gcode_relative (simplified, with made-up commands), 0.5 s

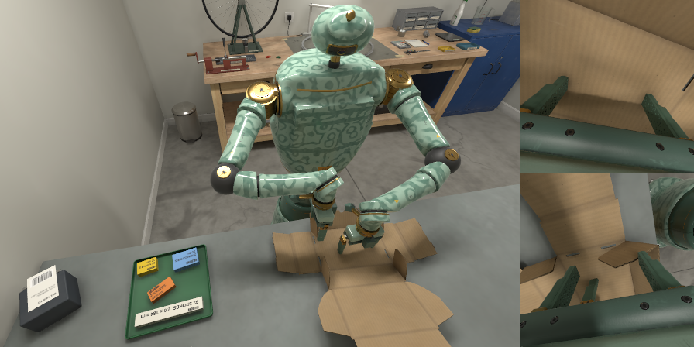R 387 -110 94, 5 -1 -100, -99 9 -6, 86. L 449 24 15, 1 0 -100, -3 100 0, 109. Base. Camera 808 -357 824, -69 9 -72, 16 99 -3

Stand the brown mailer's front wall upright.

T1 G91 G1 X29.7 Y-2.6 Z-9.4 A-0.1 B0.1 C0.3 S61.9
T2 G91 G1 X0.0 Y0.0 Z0.0 A0.0 B0.0 C0.0 S109.3
